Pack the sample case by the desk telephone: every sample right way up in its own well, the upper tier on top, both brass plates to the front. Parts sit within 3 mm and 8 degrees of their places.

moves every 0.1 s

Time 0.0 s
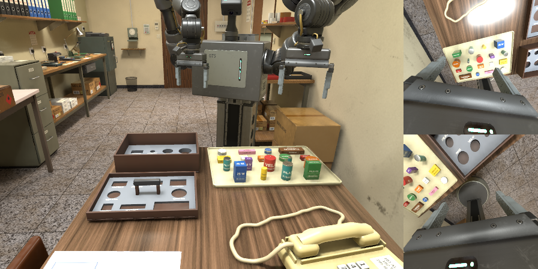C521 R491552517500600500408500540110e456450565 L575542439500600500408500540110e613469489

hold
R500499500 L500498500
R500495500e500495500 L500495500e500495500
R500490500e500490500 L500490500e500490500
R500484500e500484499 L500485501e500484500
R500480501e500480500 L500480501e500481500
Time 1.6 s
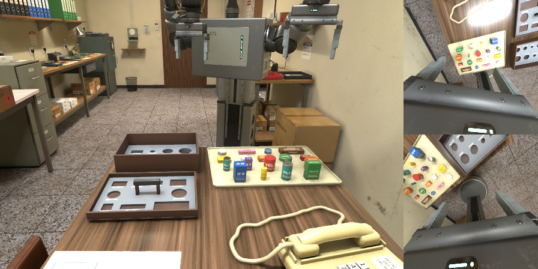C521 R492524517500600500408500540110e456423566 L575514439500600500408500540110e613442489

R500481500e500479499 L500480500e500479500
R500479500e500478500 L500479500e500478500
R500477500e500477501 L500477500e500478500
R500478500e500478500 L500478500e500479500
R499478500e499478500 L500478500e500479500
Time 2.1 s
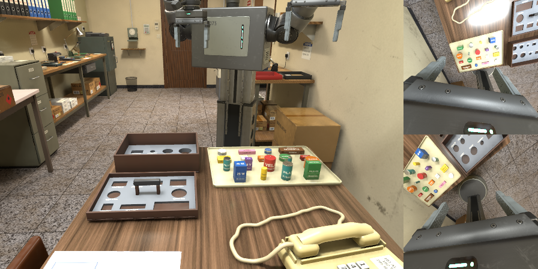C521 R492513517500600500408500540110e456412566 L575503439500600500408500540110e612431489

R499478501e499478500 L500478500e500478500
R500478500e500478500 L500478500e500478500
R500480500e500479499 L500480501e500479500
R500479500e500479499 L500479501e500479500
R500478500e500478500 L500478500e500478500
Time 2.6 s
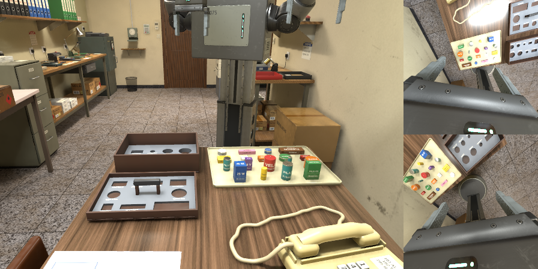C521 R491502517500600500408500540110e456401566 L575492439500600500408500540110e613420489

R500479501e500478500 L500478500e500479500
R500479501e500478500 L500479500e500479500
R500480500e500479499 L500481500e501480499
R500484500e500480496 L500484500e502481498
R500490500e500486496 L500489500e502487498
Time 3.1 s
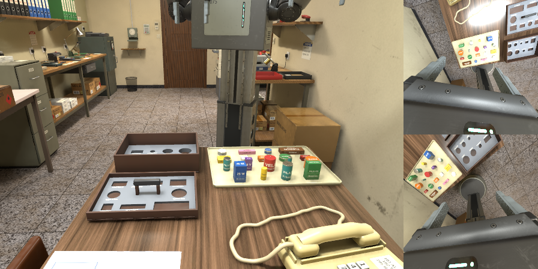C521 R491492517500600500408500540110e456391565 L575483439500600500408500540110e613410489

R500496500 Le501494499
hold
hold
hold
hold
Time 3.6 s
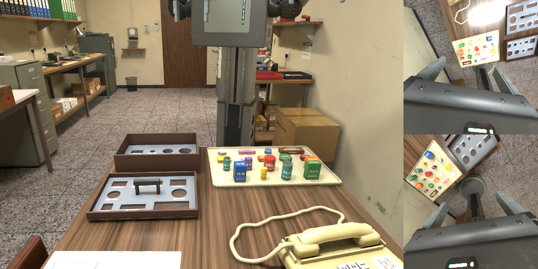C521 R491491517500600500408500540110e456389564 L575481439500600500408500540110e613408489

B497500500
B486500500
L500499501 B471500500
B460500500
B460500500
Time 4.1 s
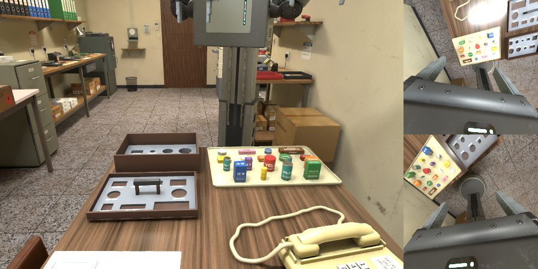C521 R495491524500600501408500540110e460389574 L578482446500600501408500540110e617408498

B470500501
hold
B498500506
B502500514
B501500525
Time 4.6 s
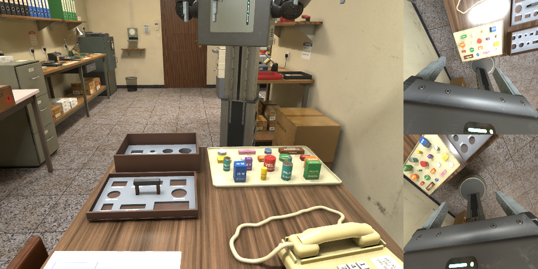C521 R499491532500600500408500538110e464389579 L584481455500600500408500538110e622408506

L503499502 B500500535
B500500545
R507496510 L507495511 B500500553
B499500560
L499502496 B499500566
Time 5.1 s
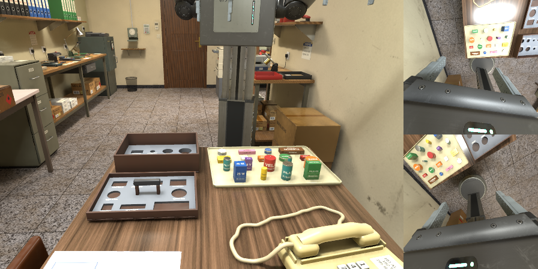C521 R515490527500600499403500522110e471389566 L611480465500600499403500522110e639408520

B501500572
B501500577
L502499502 B500500581
B500500584
R502498504 L502498505 B500500586
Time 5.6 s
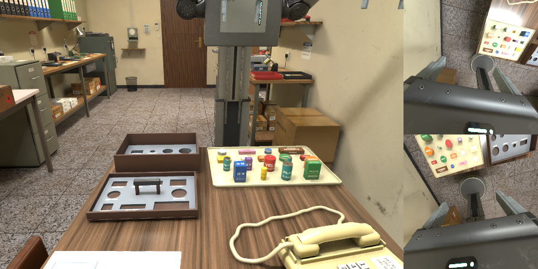C521 R541491519500600500400500495110e488389546 L650481486500600500400500495110e663408548

B500500585
B500500584
B500500584
B500500581
B500500576
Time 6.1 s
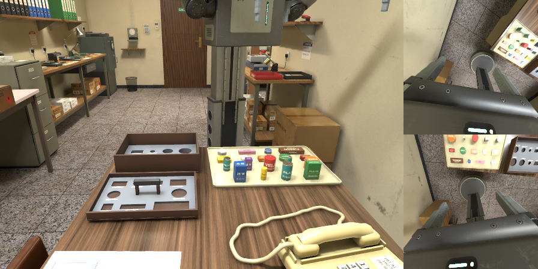C521 R570491521500600500406500465110e511389531 L684481522500600500406500465110e677408585

B500500571
B500500565
B500500557
R497500498 B500500550
L498499497 B500500541
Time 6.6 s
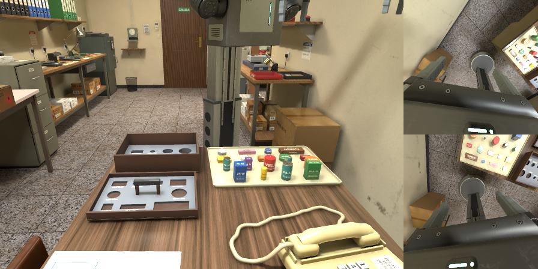C521 R591491529500600500416500445110e531389525 L702481556500600500416500445110e681408615

B500500532
L499500499 B500500523
B500500513
R499500499 L499500498
hold
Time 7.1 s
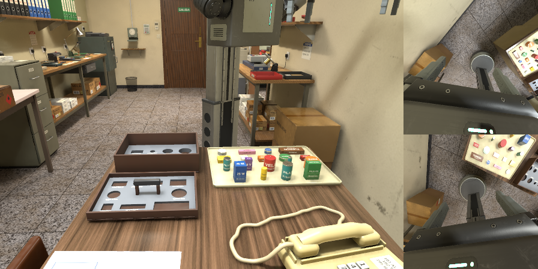C521 R597490532500600500421500439110e538389524 L706481567500600500421500439110e681408624

L498499498
hold
hold
hold
R500500501
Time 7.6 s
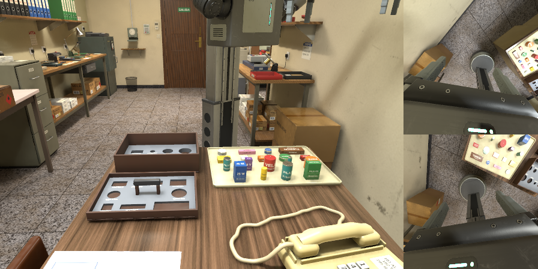C521 R596491531500600500421500439110e537389524 L705481566500600500421500439110e680408624

hold
hold
R495508493500505500460e500506487
R490517487500510500460e499513475
R485525480500515500460
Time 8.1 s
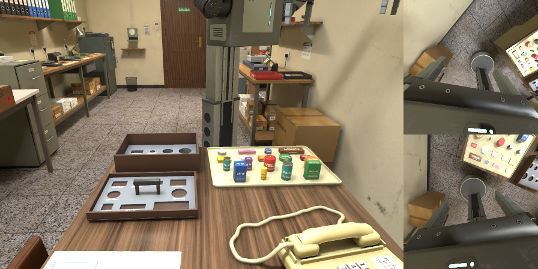C521 R594494529500600500417500445100e537391519 L705481566500600500421500439110e681408624

R483530476500518500460
R481532474500519500469
R481532475500519500500e496525464
R481532475500520500500e494530459
R481532475500520500500e492535458
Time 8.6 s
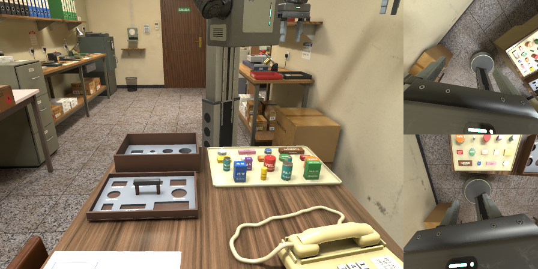C521 R585510517500600500403500475054e535403502 L705481566500600500421500439110e680408624

R482532474500519500500e490537460
R482532475500519500500e488538463
R481533475499520500500e486539466
R481532475499519500500e484538470
R482531475499519500500e482540472
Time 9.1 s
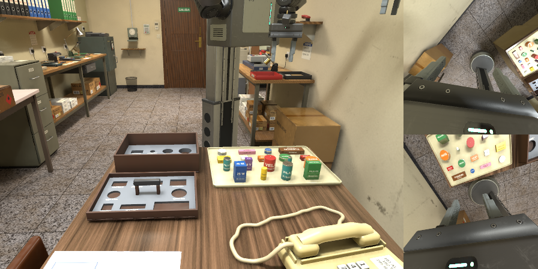C521 R576527504500600500400500509054e528422483 L705481566500600500421500439110e680408624

R482531475500519500500e481538476
R481532475500519500500e481536480
R481532475500519500500e478537481
R481532475499520500500e479536484
R482533475499520500500e479533487
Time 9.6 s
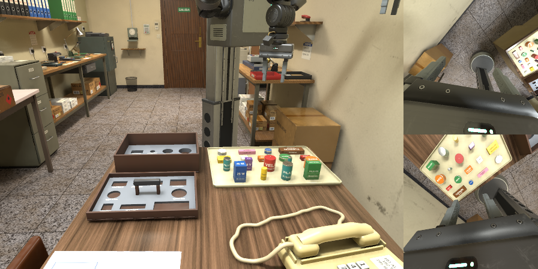C521 R566543491500600500410500543054e517442472 L705481566500600500421500439110e681408624

R482532475500519500500e477535489
R482532476500519500500e475535490
R481532475499520500500
R482532475499520500500e479530495
R482531475500519500500e479533497
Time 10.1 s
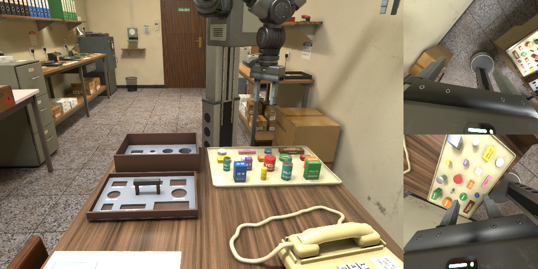C521 R557560478500600500430500571054e506458468 L705481566500600500421500439110e681408624

R481532475500519500500
R482532475499519500500
R482532474499519500500
R482532475500519500500
R481532475500520499500
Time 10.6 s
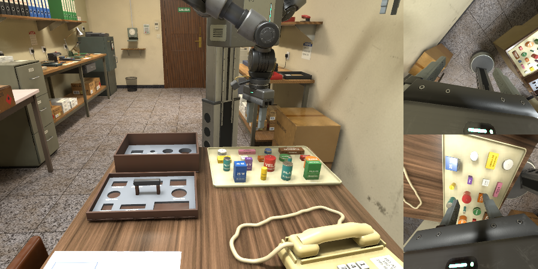C521 R548576465499600501458499591054e498472468 L705481566500600500421500439110e680408624

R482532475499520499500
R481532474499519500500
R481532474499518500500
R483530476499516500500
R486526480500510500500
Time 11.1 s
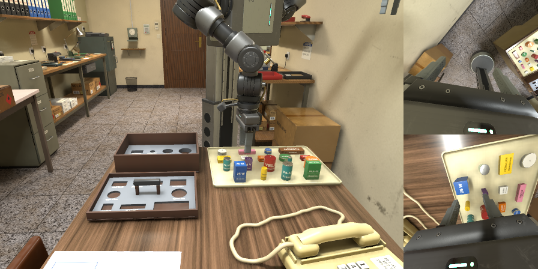C521 R538593452500600500490500599054e495483469 L705481566500600500421500439110e680408624

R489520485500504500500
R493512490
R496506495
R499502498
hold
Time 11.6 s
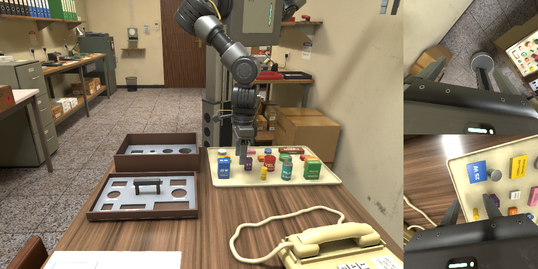C521 R535599447500600500493500600054e496487469 L705481566500600500421500439110e680408624

hold
R498500501500508500500
R495500502500516500500
R493500503500520500500
R494499503500520500500e494499501
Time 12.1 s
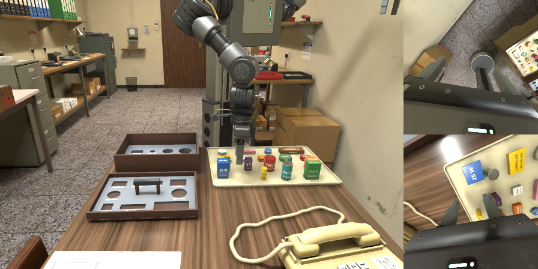C521 R533599447500600500508500600054e494488470 L705481566500600500421500439110e680408624

R494500503500520500500
R495500502500519500500
R494500503500519500500
R495499502499520500500
R494500503500520500500
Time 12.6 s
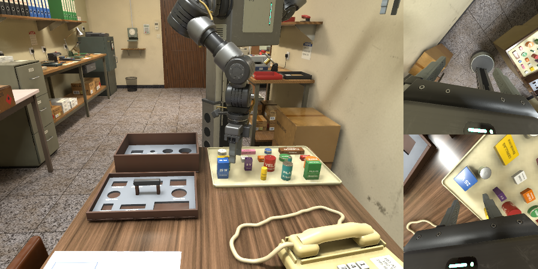C521 R530599449500600500545500589054e490488471 L705481566500600500421500439110e681408624

R494500503500520500500
R494500502500520500500
R495500502500519500500
R494500503500519500500
R494499503500520500500
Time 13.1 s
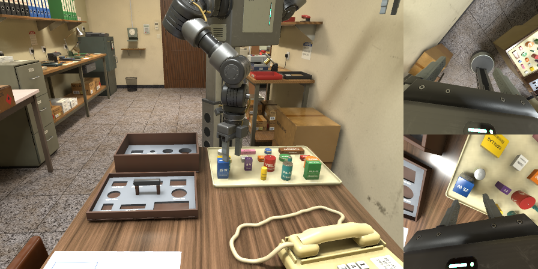C521 R528599450500600500571500571054e486489472 L705481566500600500421500439110e681408624

R494499502500520500500
R494500502500520500500
R494500503500519500500
R494500503500520500500
R495500503500520500500
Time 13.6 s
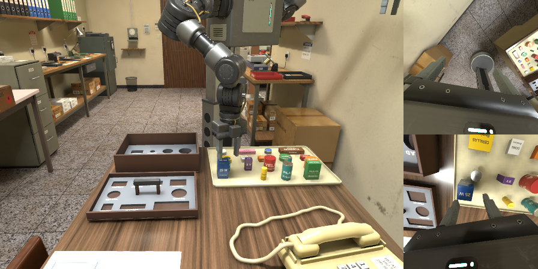C521 R524599451500600500592500538054e482491473 L705481566500600500421500439110e681408624

R494500503500520500500
R494500502500519500500
R494500502500518500500
R495500502500514500500
R495500503500509500500
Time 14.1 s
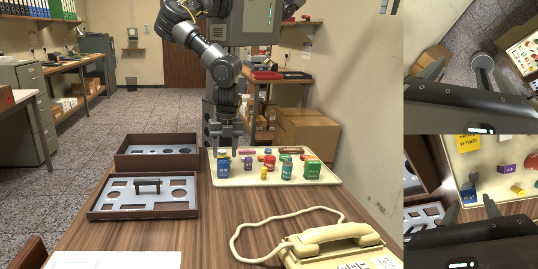C521 R521599452500600500600500507054e478492475 L705481566500600500421500439110e681408624

hold
hold
hold
R500509500e506502498
R500518500
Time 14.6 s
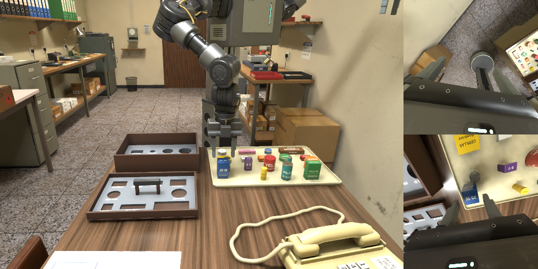C521 R521600453500600500600500504054e478492475 L705481566500600500421500439110e681408624

R499522500
R499519501
R500513501
R500507500
R500503500
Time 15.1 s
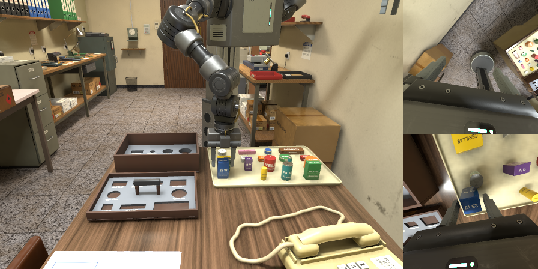C521 R521608453500600500600500504054e481496475 L705481566500600500421500439110e680408624

hold
hold
R500500500500500500477
hold
hold
hold
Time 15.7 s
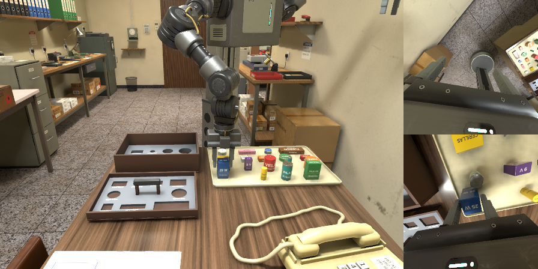C521 R521609453500600500600500504045e481497475 L705481566500600500421500439110e680408624

hold
hold
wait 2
R500489500
R500476500
R500461500
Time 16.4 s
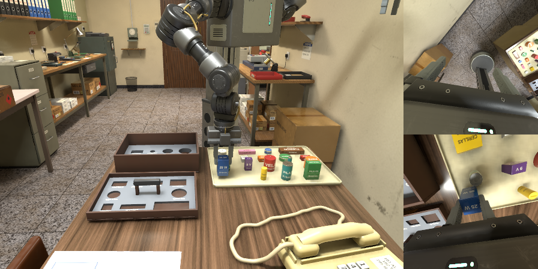C521 R521604453500600500600500504037e479494475 L705481566500600500421500439110e680408624

R499453501
R494452501501495500500
R487459503501490501500
R478471505501485501500
R472483506500483500500
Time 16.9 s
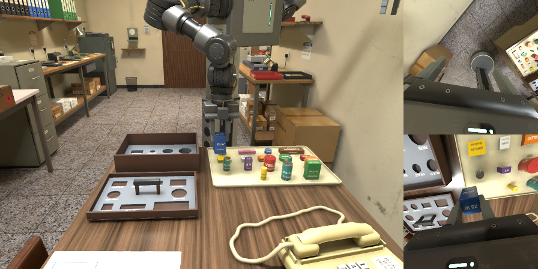C521 R516583454500600500599500516037e469483476 L705481566500600500421500439110e680408624

R467493507500481500500
R466498507500481500500
R466500507501481500500
R466501506501481500500
R467501507500481500500
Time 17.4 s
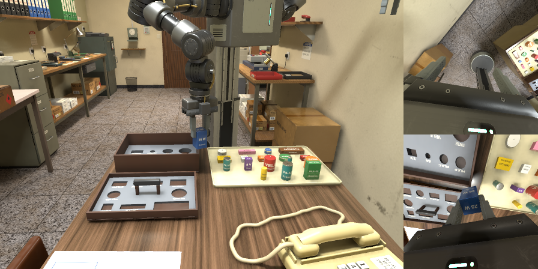C521 R499582457500600500588500548037e455479484 L705481566500600500421500439110e680408624

R467502507500482500500
R466502507500481500500
R465503507500481500500
R465502507500481500500
R466502507500481500500
